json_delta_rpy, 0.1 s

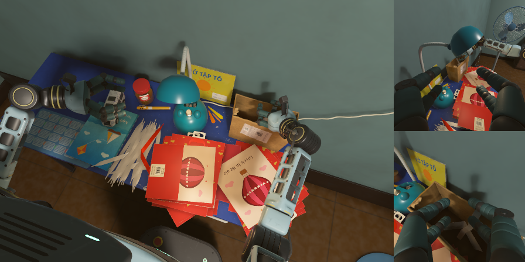R 655 -172 189, 66 49 -58, 60 -80 0, 29, tips 19 -23 131, 19 22 131, -19 23 131, -19 -24 131. L 437 222 384, 45 -86 -25, -89 -46 -1, 59, tips 19 36 131, 19 -39 131, -19 -39 131, -19 39 131. Camera 141 -125 987, 40 17 -90, 34 -94 -3

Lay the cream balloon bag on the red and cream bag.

{"right": {"position": {"x": -4.9, "y": -5.1, "z": 8.2}}, "left": {"position": {"x": -7.2, "y": -13.2, "z": -17.1}, "rotation": {"roll": 2.9, "pitch": -1.6, "yaw": -1.0}, "grip": 0.34, "thumb": {"thumb_x": 0.0, "thumb_y": -4.2, "thumb_z": -0.1}, "index": {"index_x": 0.0, "index_y": 4.5, "index_z": 0.0}, "middle": {"middle_x": 0.0, "middle_y": 4.5, "middle_z": 0.0}, "ring": {"ring_x": 0.0, "ring_y": -4.5, "ring_z": 0.0}}}
